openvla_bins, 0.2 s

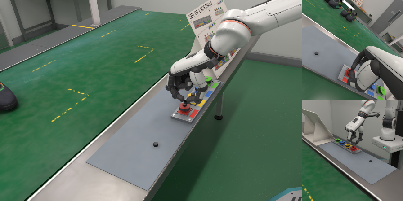R 116 4 875, 6 84 54, -84 -25 49, 0, tips 24 50 155, 26 79 157, 9 63 91, -14 59 81, -31 59 73. Camera 551, -6 -84 -55

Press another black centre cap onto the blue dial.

144 110 154 128 126 128 1 128 128 128 128 128 128 128 128 128 128 128 128 128 128 128
